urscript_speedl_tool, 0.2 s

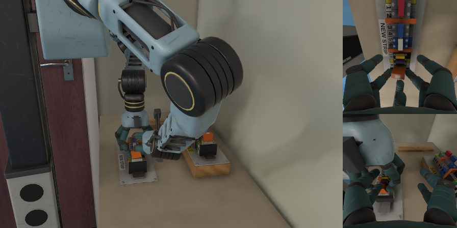R -46 429 815, -20 41 89, 98 0 21, 81, tips 19 -49 131, 19 49 131, -19 49 131, -19 -48 131. L -100 467 828, 1 100 -2, 98 0 22, 68, tips 18 42 131, 19 -42 131, -19 -23 133, -19 19 133. Base. Camera 542, 1 39 92, 100 -3 0

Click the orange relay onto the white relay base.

speedl(in_tool([-0.014, 0.002, 0.017, 0.00, 0.00, 0.00]), a=5) # right
rq_move(69) # right
set_thumb([0.000, 0.000, 0.000]) # right
set_index([0.000, 0.000, 0.000]) # right
set_middle([0.000, 0.000, 0.000]) # right
set_ring([0.000, 0.000, 0.000]) # right
speedl(in_tool([0.000, 0.000, 0.000, 0.00, 0.00, 0.00]), a=5) # left
rq_move(98) # left
set_thumb([0.000, 0.000, 0.000]) # left
set_index([0.000, 0.000, 0.000]) # left
set_middle([0.000, 0.000, 0.000]) # left
set_ring([0.000, 0.000, 0.000]) # left
set_base([0.000, 0.000, 0.00])
